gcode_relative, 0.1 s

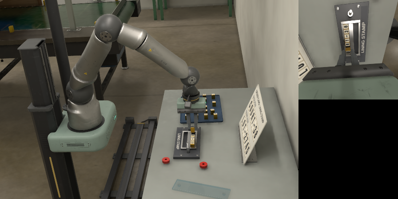R 510 -68 68, 0 1 -100, -100 1 0, 15. Base. Camera 596 -1552 977, -15 87 -46, 99 12 -9

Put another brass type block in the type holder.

G91 G1 X-0.2 Y-0.1 Z-0.8 A0.0 B0.0 C0.0 S0.0
